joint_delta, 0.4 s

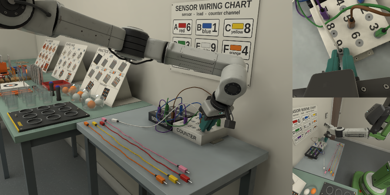R joints -14 73 93 58 -51 -99 -127, 907 -75 65, 9 53 -84, 98 -18 0, 11. Torso joints 482. Base. Camera 289 -680 418, 50 82 -28, 85 -52 0

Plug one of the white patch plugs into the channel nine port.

R500501499500500499501515 B500500500
